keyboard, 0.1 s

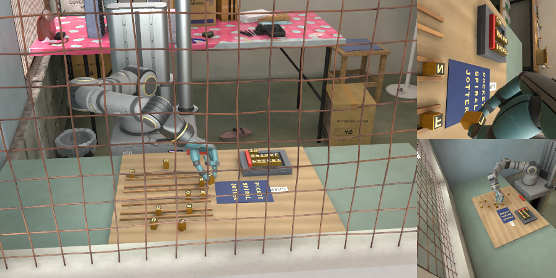R -1 661 1097, 28 86 -44, 80 5 60, 5, tips 13 27 104, 14 50 105, 6 38 53. Base. Camera 743, 0 45 89, 100 1 0

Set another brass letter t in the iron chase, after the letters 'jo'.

> d16 w22 k1 q6 j1 x5
